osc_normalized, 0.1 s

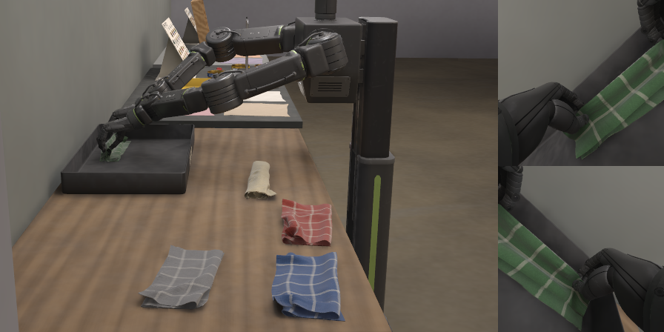R 708 -121 35, 33 0 -94, 94 2 33, 1, tips 15 36 102, 17 50 105, 3 48 104, -10 45 102, -23 46 92. L 706 53 35, 33 0 -94, -94 2 -33, 1, tips 14 -36 102, 18 -51 105, 3 -49 104, -11 -47 103, -24 -46 92. Base. Camera 346 2123 570, -3 -96 -27, -100 3 1

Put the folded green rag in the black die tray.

[-0.005, 0.002, -0.012, 0.002, 0.041, -0.004, 1.00, 0.000, 0.000, 0.000, 0.000, 0.000, 0.000, 0.000, 0.000, 0.000, 0.000, 0.000, 0.000, 0.000, 0.000, 0.000, -0.005, 0.000, -0.012, 0.001, 0.032, 0.000, 1.00, 0.000, 0.000, 0.000, 0.000, 0.000, 0.000, 0.000, 0.000, 0.000, 0.000, 0.000, 0.000, 0.000, 0.000, 0.000, 0.000, 0.000, 0.000]
